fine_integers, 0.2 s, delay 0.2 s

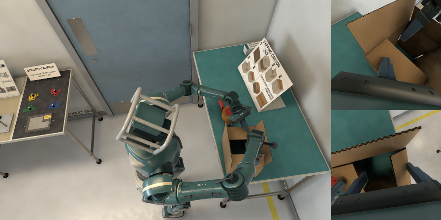R 537 -57 217, 13 -2 -99, -16 -99 0, 110. L 545 93 204, 32 -63 -71, -89 -45 0, 0. Base. Camera 144 -478 1468, -3 53 -85, 99 -13 -11
53717,-5708,21739,31115,-2518,2007,11000,54502,9345,20371,22059,-13498,9062,0,0,0,0

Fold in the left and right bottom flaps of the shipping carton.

53399,-5503,22112,31260,-2565,1937,11000,54580,9176,19851,22110,-13517,8947,0,-3,4,0
